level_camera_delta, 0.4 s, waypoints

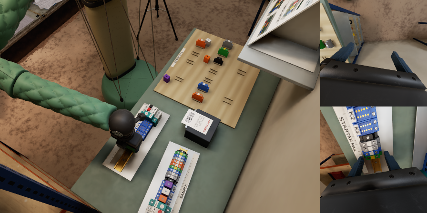R -122 891 334, 0 100 0, 88 0 -48, 60. L 485 700 1213, 0 100 0, 74 0 67, 110. Base. Camera 953, 0 86 50, 100 0 0

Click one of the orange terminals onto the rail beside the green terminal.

R550460540501501500503 L500501499500500500500 B500500500
